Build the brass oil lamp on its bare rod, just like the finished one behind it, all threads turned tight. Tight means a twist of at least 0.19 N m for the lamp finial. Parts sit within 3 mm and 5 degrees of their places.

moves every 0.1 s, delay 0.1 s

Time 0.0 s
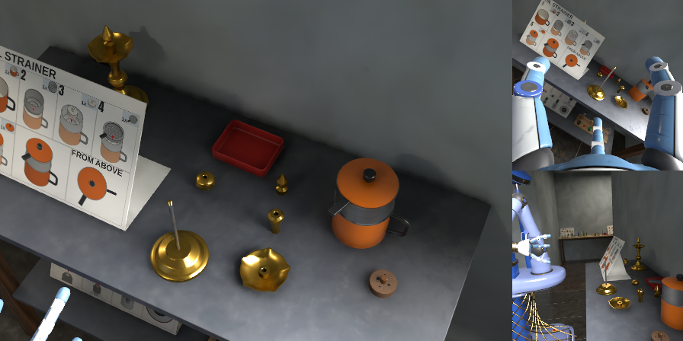C552 R412754376521513597598501478142t500418647i571541647m429541647e359685352

hold
R500498500
R500492500e500492500
R500483500e500483500
R500476500e499477501
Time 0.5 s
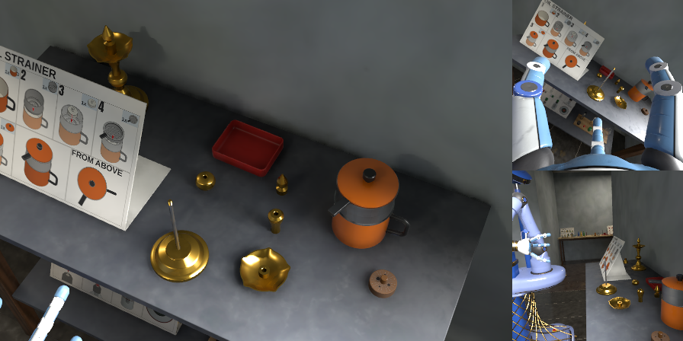C552 R412750376521513597598501478142t500418647i571541647m429541647e359682353

R500473500e498476503
R500475500e498477502
R500476500e499478501
R500479500e500479500
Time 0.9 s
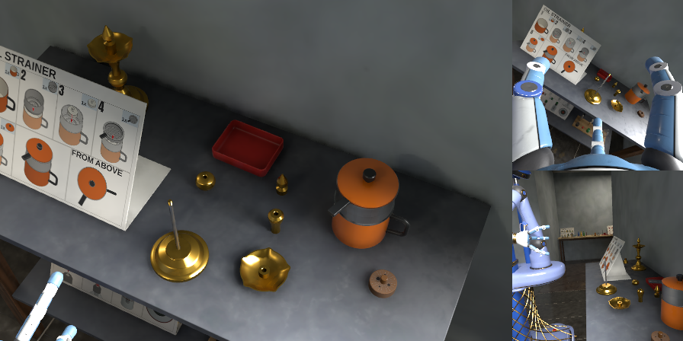C552 R412740376521514597598502478142t500418647i571541647m429541647e358672353

R500480501e501479500
R500480500e501479499
R500480500e501479499
R500484500e503480496
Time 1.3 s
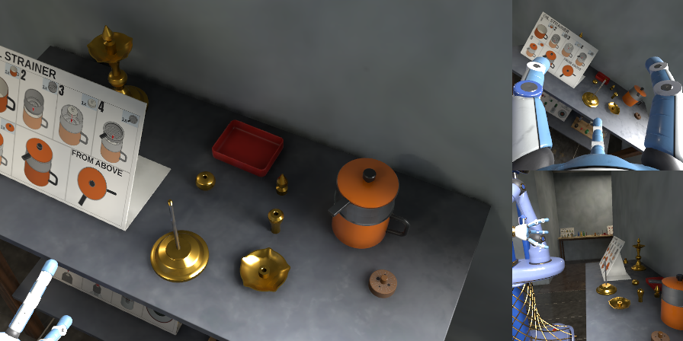C552 R412731376521513597598501478142t500418647i571541647m429541647e359663353

R500492500e503488496
hold
hold
hold
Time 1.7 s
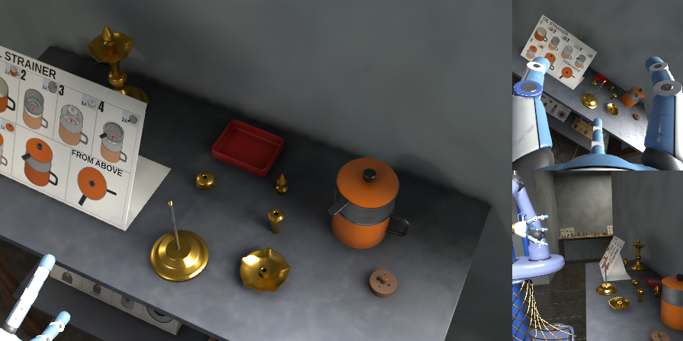C552 R412729376521513597598501478142t500418647i571541647m429541647e360660352

hold
hold
B506500497
B516499491
B528498485
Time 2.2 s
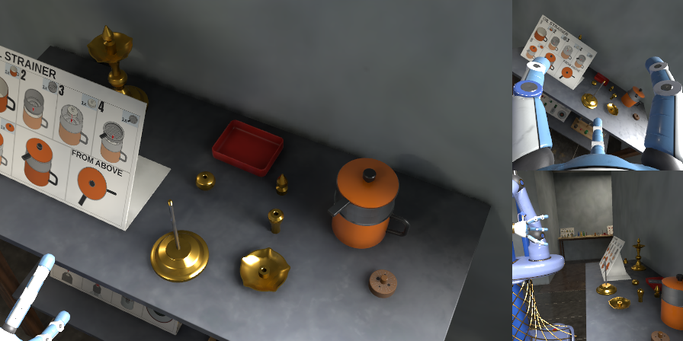C552 R412729376522513597597501478142t500418647i571541647m429541647e360660355

B536498481
B541498478
B542497477
B539497479
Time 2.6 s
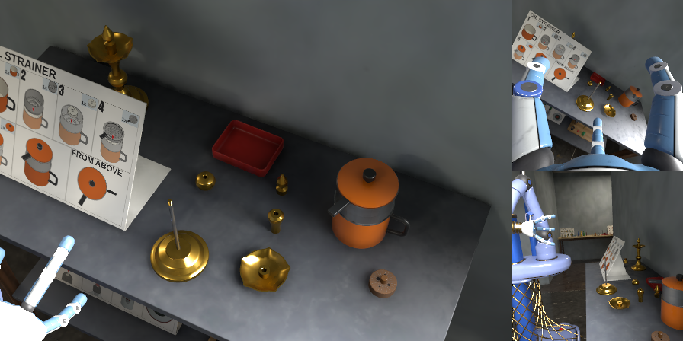C552 R419729387527513595596501472142t500418647i571541647m429541647e367660368

B533498482
B522499488
B511500494
hold
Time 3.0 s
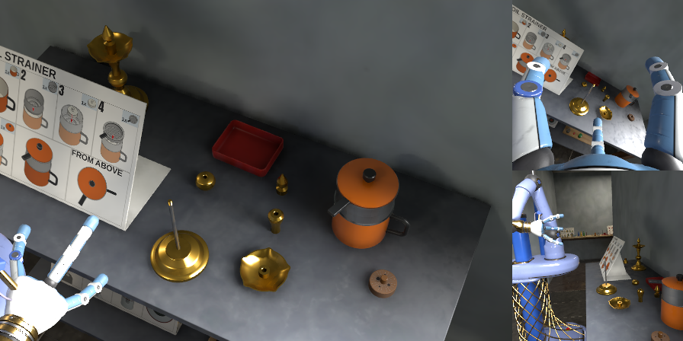C552 R426729394532514594595501468142t500418647i571541647m429541647e371660376

hold
hold
hold
R501500512t500505500i495497500m505497500
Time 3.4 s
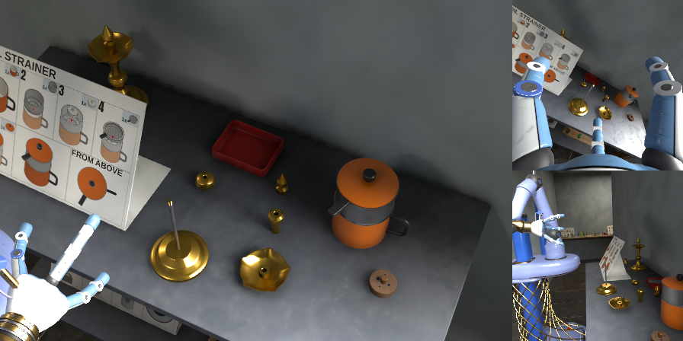C552 R426729394532513594595501468142t500418647i571541647m429541647e371660376

R503500527500499500500t500511500i491495500m509495500
R505499544499498502500t500511500i490494500m510494500
R506498554498496503500t500509499i491495499m509495499
R505498560497494505500t500507500i491495500m509495500
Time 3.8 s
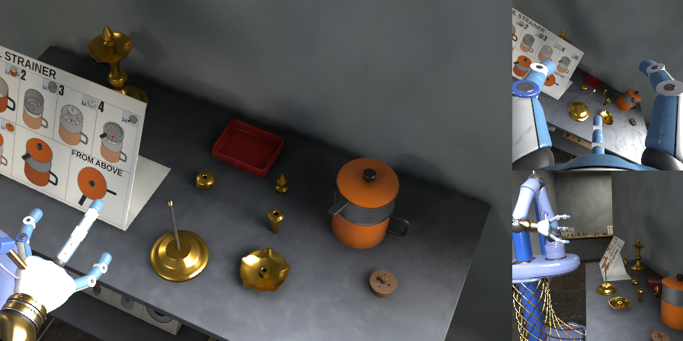C552 R427729407529515594595503470124t500429647i561535647m439535647e369658384

R505497563496492506500t500505500i490494500m510494500
R504497563494490507500t500506500i490494500m510494500
R503496562493489509500t500507500i490494500m510494500
R502496563492488510500t500508500i490494500m510494500
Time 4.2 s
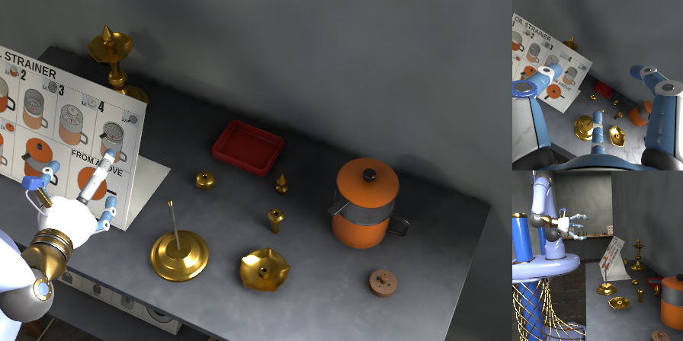C552 R428729436512525596598512484098t500439647i547527647m453527647e366656395

R501497563491488509500t500508500i490494500m510494500
R499497563490487508500t500508500i490494500m510494500
R497497564489487508500t500508500i489494500m510494500
R495498564489488507500t500509500i489494500m511494500
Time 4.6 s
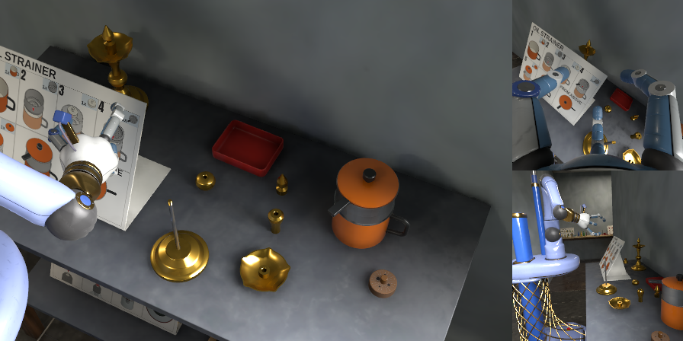C552 R428728459493537593597522499076t500448647i537521647m463521647e368657398

R493500563488489506500t500511500i489494500m511494500e522504501
R490502563488489505500t500512500i491495500m510494500
R488503562488489504500t500512500i495497500m505497500
R484505561487490502500t500512500i497498500m503498500
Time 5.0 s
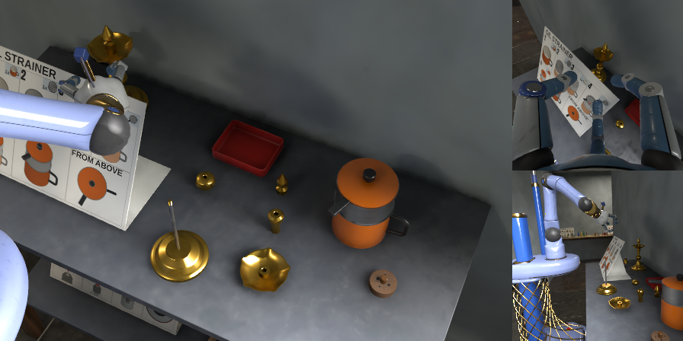C552 R422729488471552580594533512046t500463647i524514647m476514647e380659399

R481507561486491501500t500503499i498499499m502499499
R477510560486491499500t500506498i489494496m511494496
R475514558486491498500t500503500i499500500m501500500
R472517555486491497500
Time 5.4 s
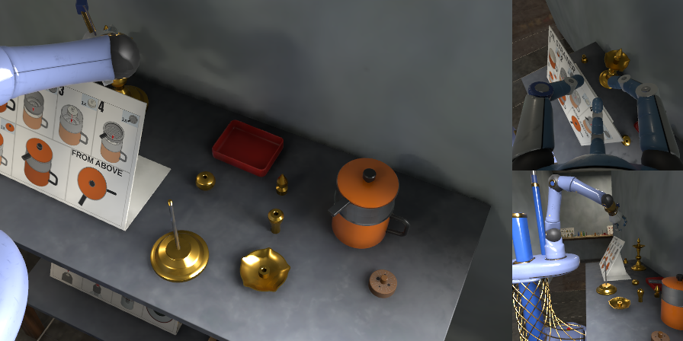C552 R413734512460567563591537519031t500471646i518511645m482510645e393665410

R470520554487492495500t500503501
R467523551487492493500t500504499i495497498m505497498
R465526546487492493500t500502500i501500500m499500500
R464530543488493492500
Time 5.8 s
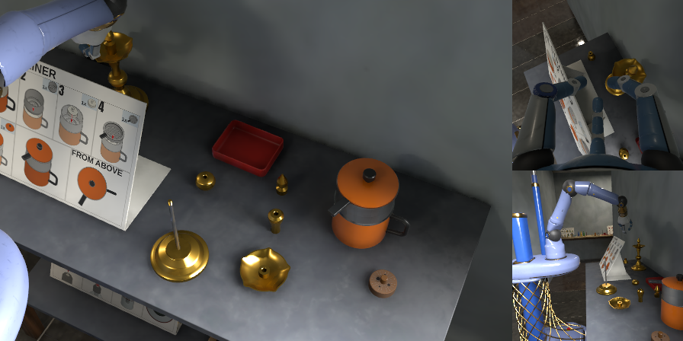C552 R399743532458580544591534524030t500475646i519511645m481511645e397674431

R463534541489493490500
R462536537490493489500
R462539534491494488500
R464542530493494488500
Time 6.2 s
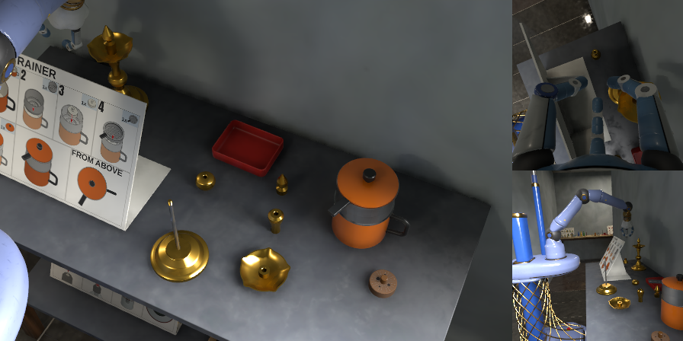C552 R386756545465589528592527528035t500474646i522513646m478513646e390685453

R465545526495495489500
R467549523496496490500
R471552520497497492500
R476556517499497494500
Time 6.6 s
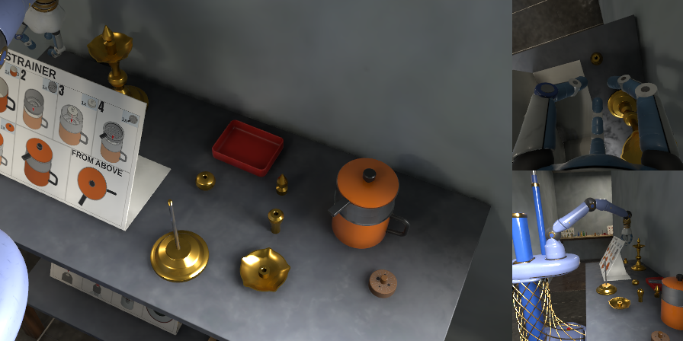C552 R372776556476595518593517533035t500474646i522513646m478513646e380697468

R481555513500498496500e490532521
R489545507
R494533504
R499519501
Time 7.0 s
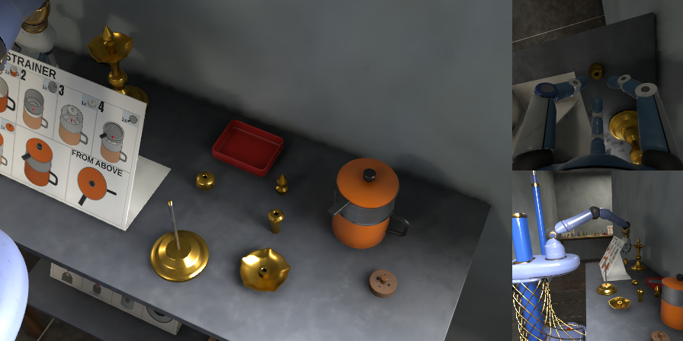C552 R365797560479596517593514535035t500474646i522513646m478513646e377708474

R500507501500500499500
hold
R500499500
hold
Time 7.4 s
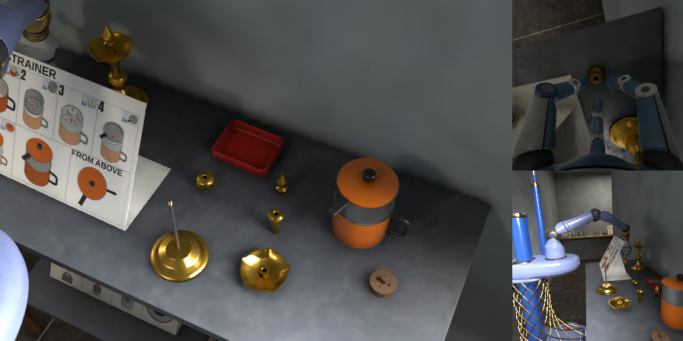C552 R365799561480597516593513535035t500474646i522513646m478513646e377709475

hold
hold
R500499500
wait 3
R497508500
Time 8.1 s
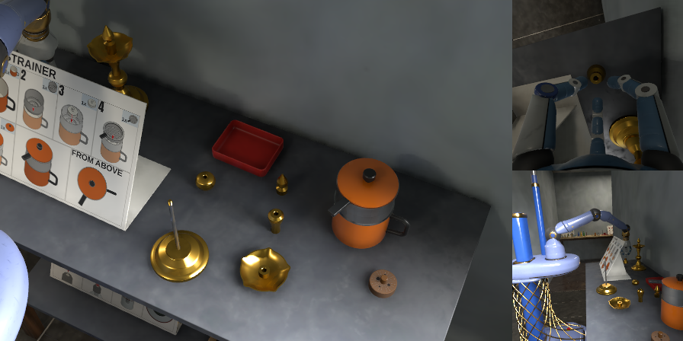C552 R365799561480597517593513535035t500474646i522513646m478513646e377709475

R494515501
R495519501
R497518501
R499515501
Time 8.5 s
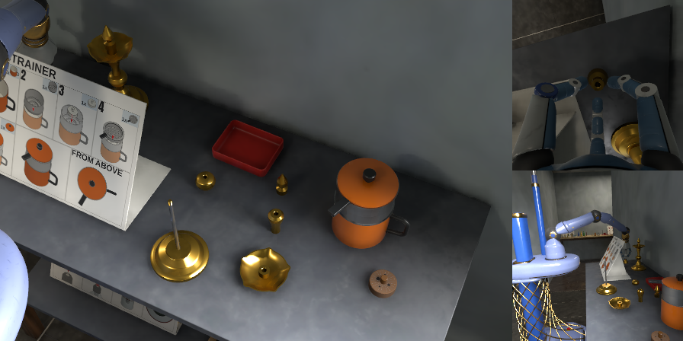C552 R363806561480597516593513535035t500474646i522513646m478513646e376713477

R499512501
R499507500
hold
hold
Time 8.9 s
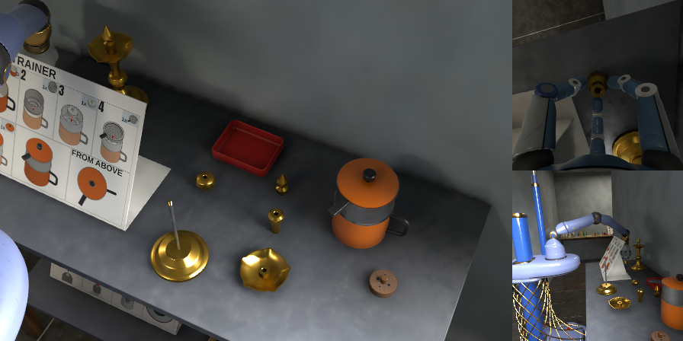C552 R363809561480597516593513535035t500474646i522513646m478513646e376715478

Rt500503500i498499500m502499500
Rt500505500i496498500m504498500
hold
Rt500505500i496498500m504498500
Rt500505500i496498500m504498500
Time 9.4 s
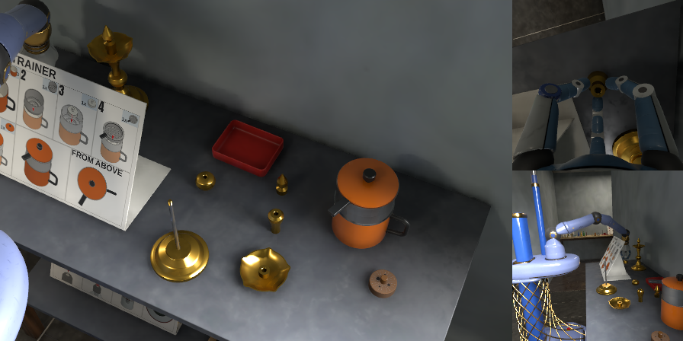C552 R363809561480597516593513535026t500480646i518511646m482511646e376715477

Rt500505500i496498500m504498500
Rt500505500i496498500m504498500
Rt500499500i500499500m504498500
Rt500503498i496497498m503498498
Rt500510495i488493493m511493493
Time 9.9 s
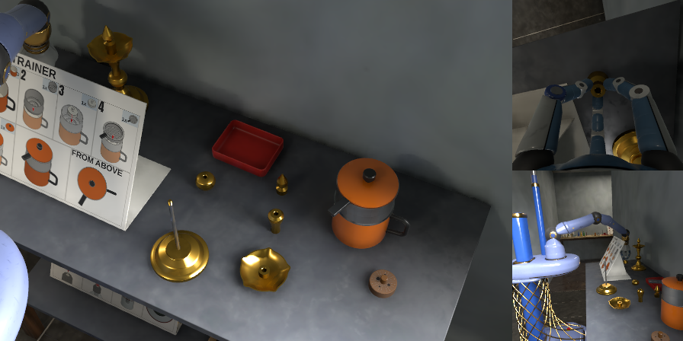C552 R363809561480597516593513535019t500483647i516509647m485509647e376715477

Rt500514494i484491491m514491491
Rm514492492
R500498500
R501493500
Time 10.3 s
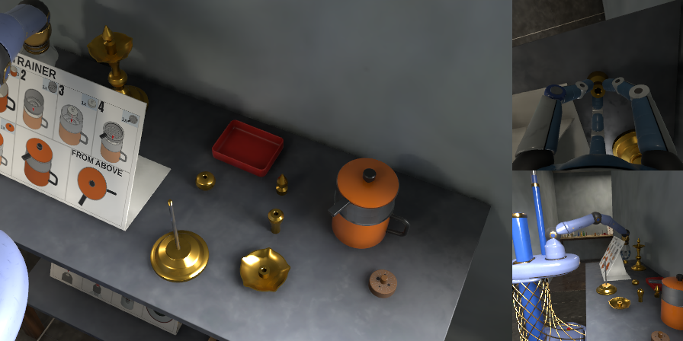C552 R363809561480597516593513535016t500485646i515509646m486508646e376715477

R502484499
R506468496
R510454493t500512494i485491492m515491492
R517445490t500514493i483490490m517489490
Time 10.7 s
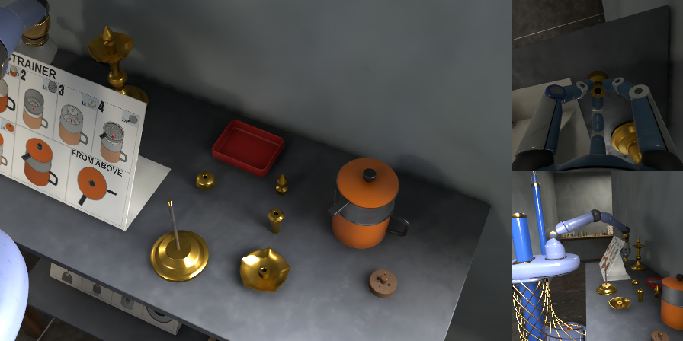C552 R366795559480597517593513535016t500485646i514509646m486508646e377707474

R522443487500501500500t500515492i481489488m519488488
R528444484500502500500t500516491i480488487m520488487
R530446481499505500500i480488488
R532449478499509500500e512470474
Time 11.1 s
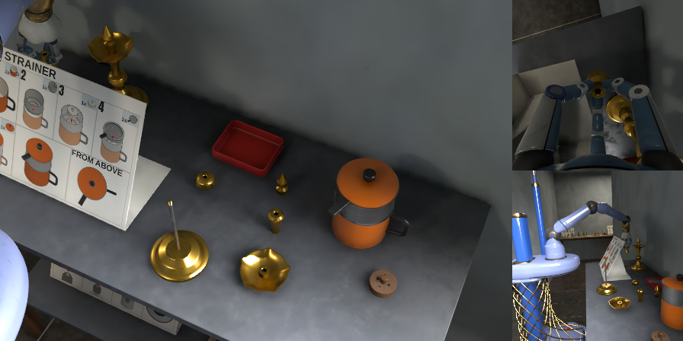C552 R377773552482597518595512530015t500485646i514508646m486508646e381693465

R533452476499513500500
R536454473499518500500
R536456470498521500500
R537459467498522500500
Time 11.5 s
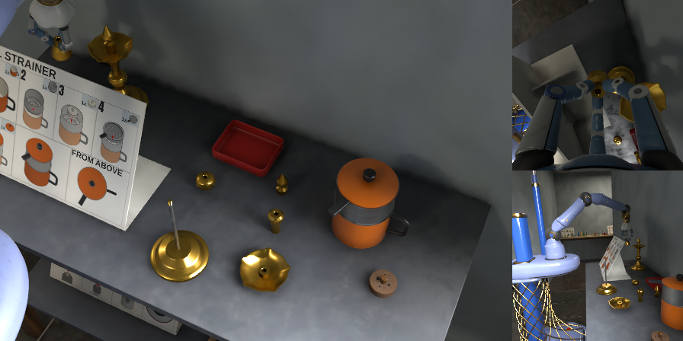C552 R390757543486597521599512508015t500485646i514508646m486508646e383680452

R537462465499522499500
R538465462499522499500
R538467459498523499500
R537472456498523500500
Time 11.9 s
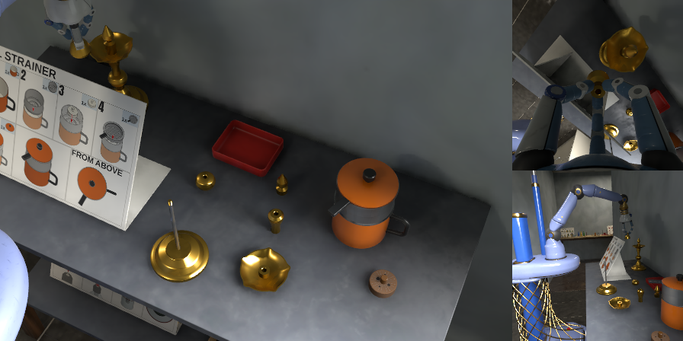C552 R406742527494597523597512477015t500485646i514508646m486508646e381670438

R537476454498523500500
R536480451498522500500
R535483449498522500500
R533488448498522500500
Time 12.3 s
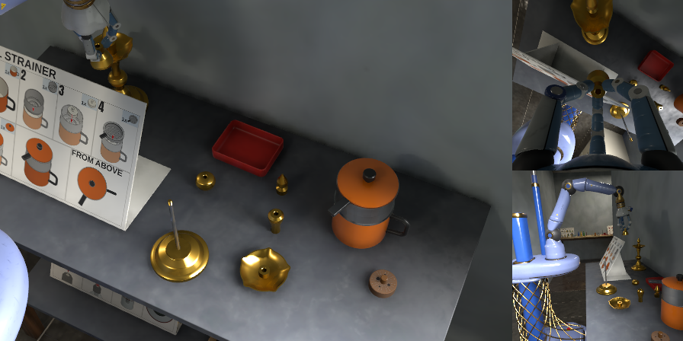C552 R421734507501597522584512447015t500485646i514508646m486508646e377663426

R532492447498522500500
R531497446498522500500
R531500444498522500500
R529504444498519500500
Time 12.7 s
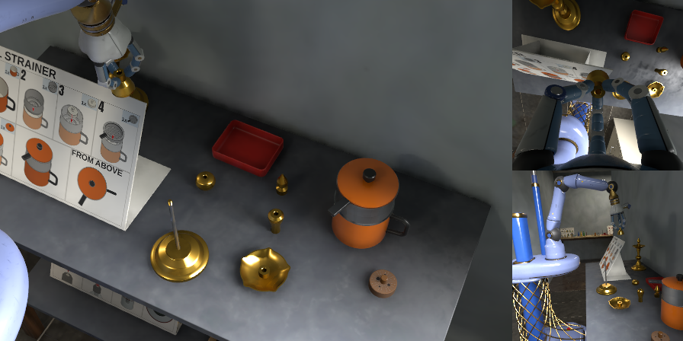C552 R436733482507598519561511421015t500485646i514508646m486508646e373659416

R528508444499515500500
R526512445499509500500
R526515444499505500500
R525519446
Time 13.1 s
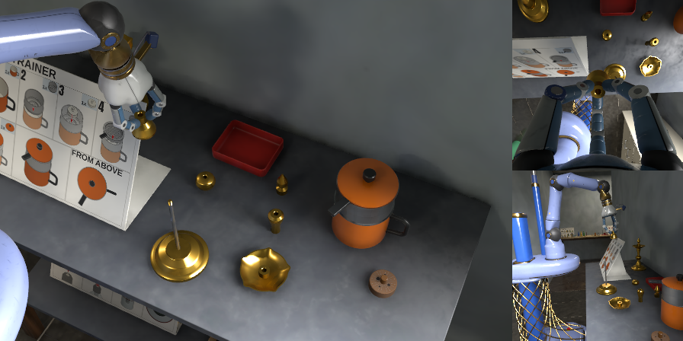C552 R445738461509598518551511414015t500485646i514508646m486508646e372658410

R524523449
R520526459t500515492i481489488m521488486
R515526470
R508524483
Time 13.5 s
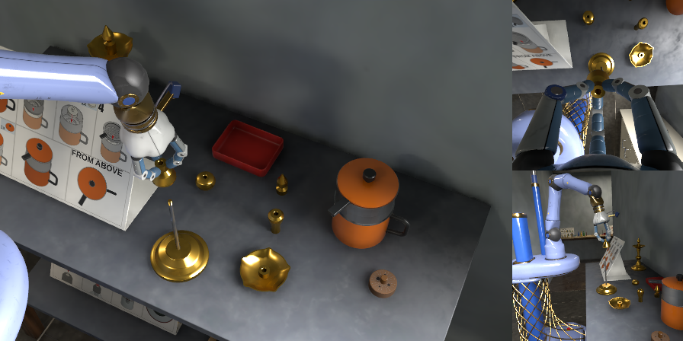C552 R454750443509598517550510414015t500485646i514508646m486508646e376659409

R503519493
R500511499
hold
hold
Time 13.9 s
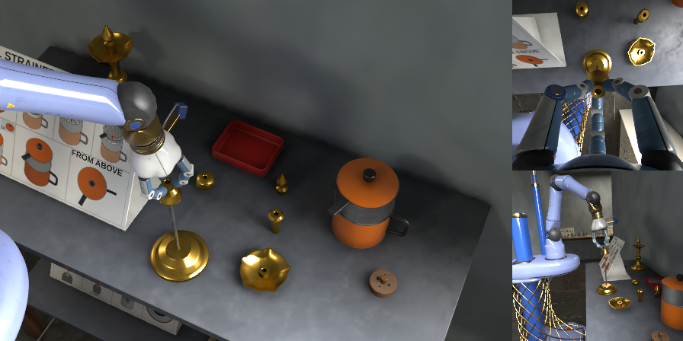C552 R455754442510598517550510414015t500485646i514508646m486508646e379660409

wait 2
R499502501
R499505501
R499506501
R499506500
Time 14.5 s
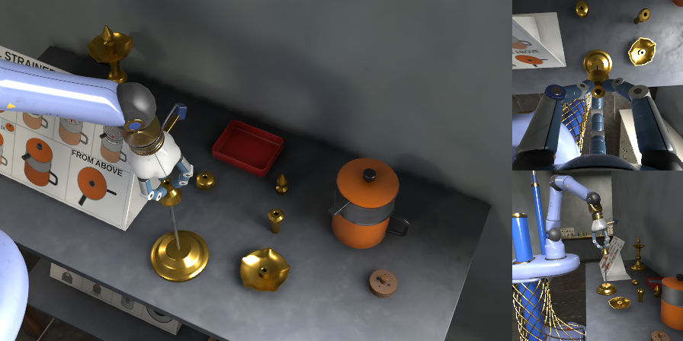C552 R455756443510598517550510414015t500485646i514508646m486508646e379660410

R499507500
R500508500
R500508500
R499509500
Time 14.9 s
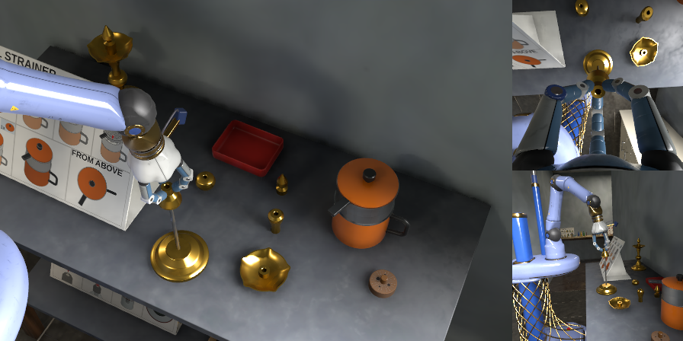C552 R455759443510598517550510414015t500485646i514508646m486508646e380660410

R499513500
R500518500
R500523500503500499500
R499526500506500497500
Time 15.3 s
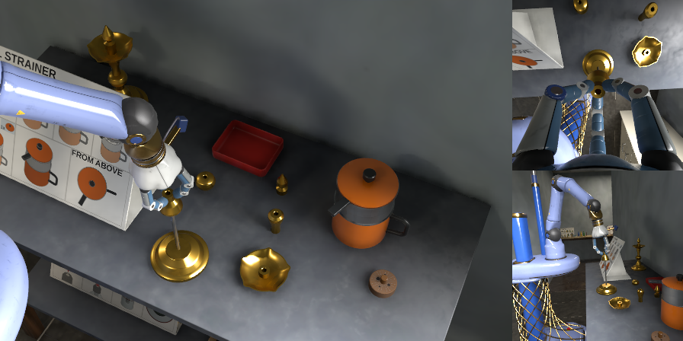C552 R454766443510598517550510414015t500485646i514508646m486508646e384661412

R499526499509500495500
R498526499512500493500e511502486
R498526500514499492500
R499526499513500492500i479490488
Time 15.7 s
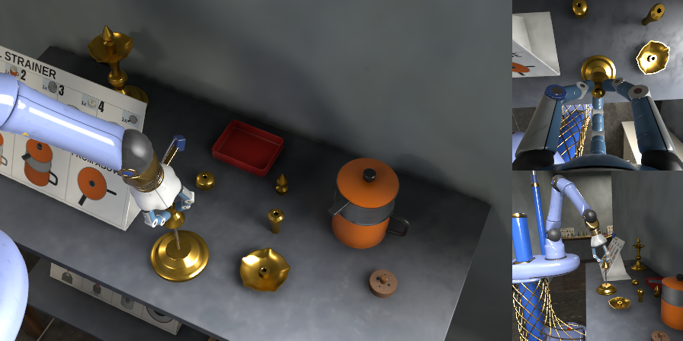C552 R454777442517594530551518416016t500485646i515508646m486509645e388662407

R499527500509500495500
R500528501
R500528502i477490486m519486489
R500527502502500499500
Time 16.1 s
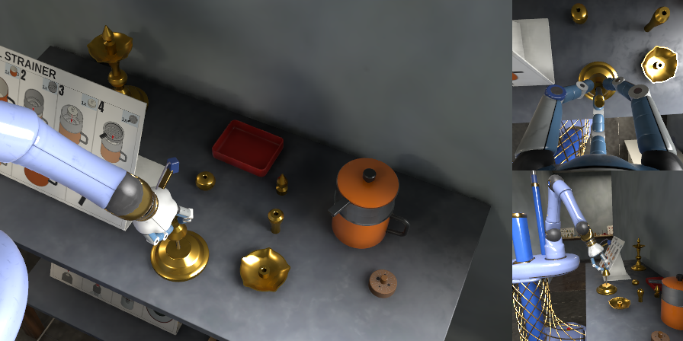C552 R454789442522590538552522418017t500485646i516509647m487509644e398667402

R500524501
R500520501
R499515502i477490486m517487490
R500510502
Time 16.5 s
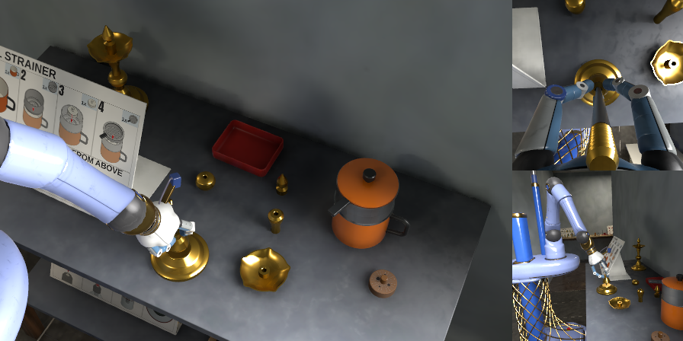C552 R454799442523589539552522418016t500485646i515509647m488509644e407673395

R500507502
R500506502t500516491i478487486m518488490
R500506502
hold
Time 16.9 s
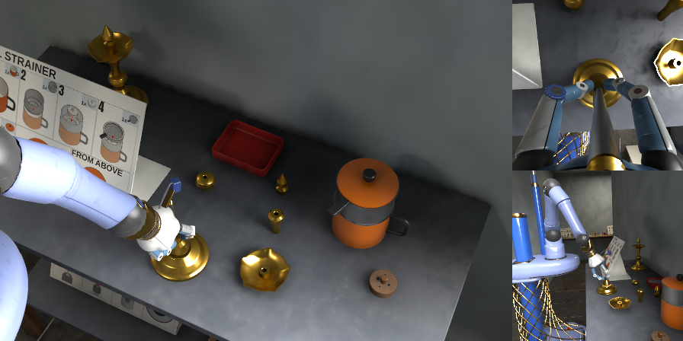C552 R454800442523589539552522418016t500485646i516509647m488508644e409675391

hold
R500501502
R500497502
R501496502502500503500
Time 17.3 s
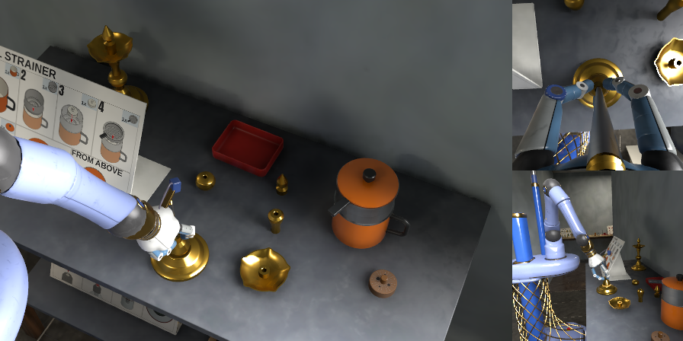C552 R454800442523589539552523418016t500485646i516508647m488509644e408674392

R501496501504500506500
R501497501505499508500
R500498501505499508500
R500501501504500506500
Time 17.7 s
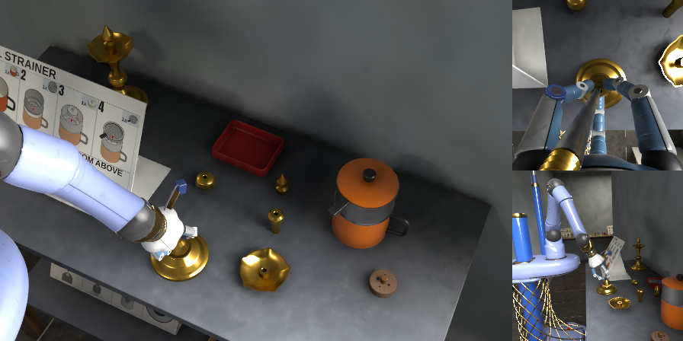C552 R454800442515589544550531419016t500485646i516509647m489510644e408674398

R500504501
R500506501
R500507501
Ri476489485m515486490
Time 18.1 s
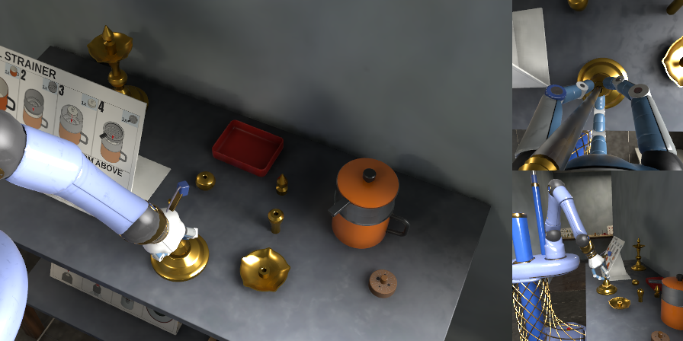C552 R454801442514589544550532419016t500485646i517508647m490510644e409675398

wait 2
R500502501t500508496i487494494m508493496
R500500500t500501500i500500501m500500501
R500498499t500499500i501500500m499500500
R499495496502500503500t500498500i501500500m498500500
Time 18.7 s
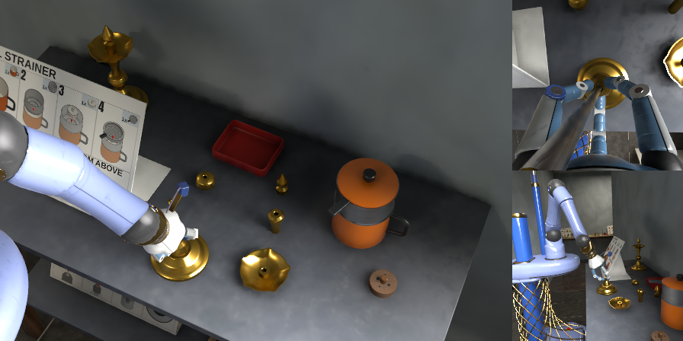C552 R454801442514589544550532420019t500484646i519509648m490511644e409675398

R498485491t500497500i501500499m497500500
R497472485t500497500i501501499m497500500
R495455479t500491500i506504499m491501500
R493445476499499502500t500486500i510507499m483505500
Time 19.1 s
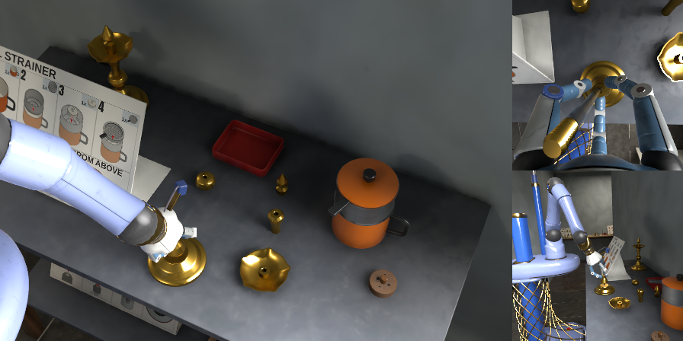C552 R453790437513588545549534420026t500479646i521510647m485512645e400668398

R491441482498498503500t500484500i511508499m482507501
R491442490497497503500i508506500m489505501
R493450501497497503500
R495460511498497503500t500498500
